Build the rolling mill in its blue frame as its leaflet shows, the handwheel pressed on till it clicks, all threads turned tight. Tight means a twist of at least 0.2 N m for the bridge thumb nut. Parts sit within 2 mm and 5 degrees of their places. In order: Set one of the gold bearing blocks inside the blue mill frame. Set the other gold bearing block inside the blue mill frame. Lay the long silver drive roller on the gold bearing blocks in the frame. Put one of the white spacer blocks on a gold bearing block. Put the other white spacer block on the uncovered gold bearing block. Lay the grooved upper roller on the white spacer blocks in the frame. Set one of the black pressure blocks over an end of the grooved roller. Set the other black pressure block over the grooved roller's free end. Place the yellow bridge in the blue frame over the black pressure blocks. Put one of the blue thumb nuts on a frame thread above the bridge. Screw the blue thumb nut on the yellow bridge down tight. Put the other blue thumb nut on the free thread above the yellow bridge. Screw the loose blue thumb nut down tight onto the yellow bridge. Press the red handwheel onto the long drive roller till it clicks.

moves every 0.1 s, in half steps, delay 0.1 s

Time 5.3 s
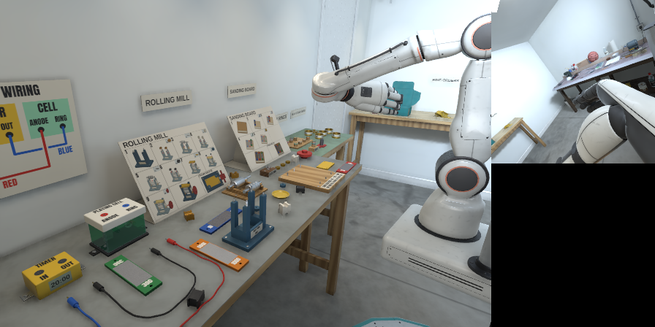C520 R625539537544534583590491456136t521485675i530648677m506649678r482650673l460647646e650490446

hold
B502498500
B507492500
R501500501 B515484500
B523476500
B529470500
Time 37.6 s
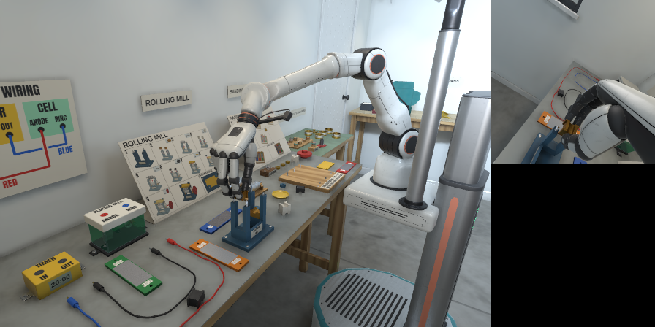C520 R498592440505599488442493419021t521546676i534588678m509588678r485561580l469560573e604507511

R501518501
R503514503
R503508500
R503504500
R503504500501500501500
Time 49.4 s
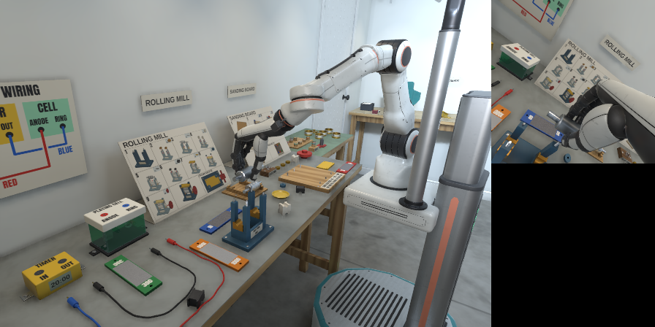C520 R503587461488599510420484558029t520544680i532595681m505595681r483615673l462629654e619501501

R507538448497498500500
R503548476
R502544496
R501532501
R501514501
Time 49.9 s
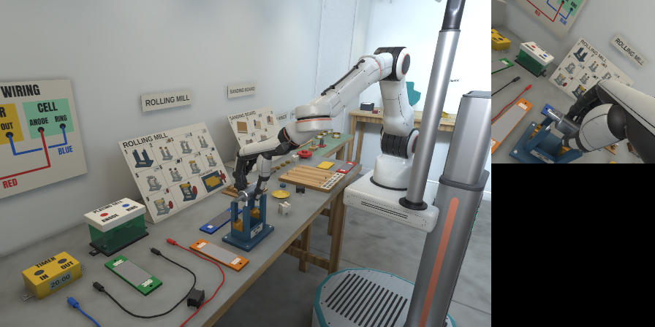C520 R505596448488599510420485558029t520544680i532595681m505595681r483615673l462629654e615507494

hold
hold
hold
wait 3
R501496504
hold
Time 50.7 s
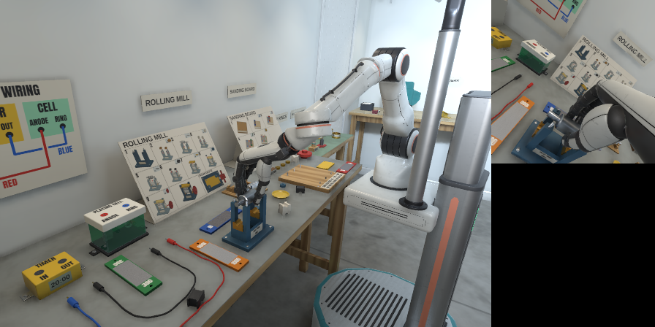C520 R505600448488599509420485557029t520544680i532595681m505595681r483615673l462629654e615507494

hold
hold
R501516501
R501538501
R501546501
R501536501
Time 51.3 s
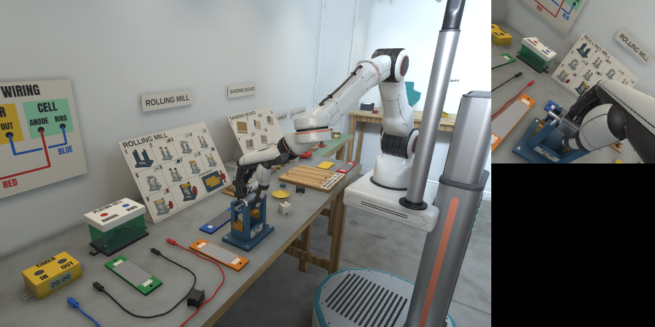C520 R505605449488599509420485558029t520544680i532595681m505595681r483615673l462629654e614508493

R504522502
R501508501
R500500500
R501502501
R501504501
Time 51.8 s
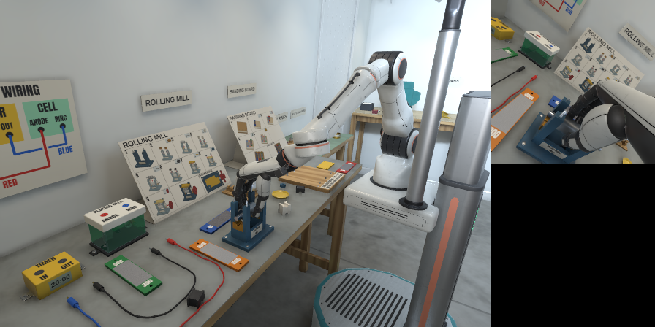C520 R505612449488599509420485557029t520544680i532595681m505595681r483615673l462629654e612510491

R501504501
hold
hold
hold
R501492501500496500500
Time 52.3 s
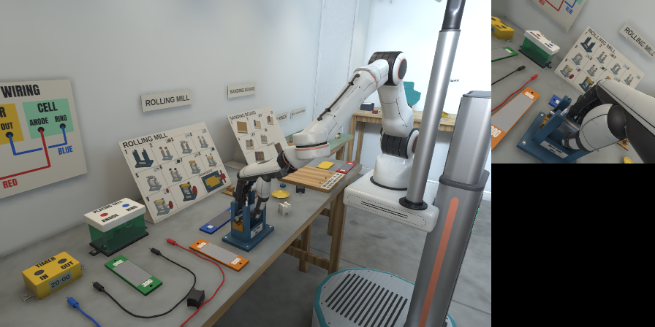C520 R505613449488599509420485558029t519545680i532595681m505595681r483615673l462629654e612510491

R501486501
R500490503
R501496504
hold
R501496501
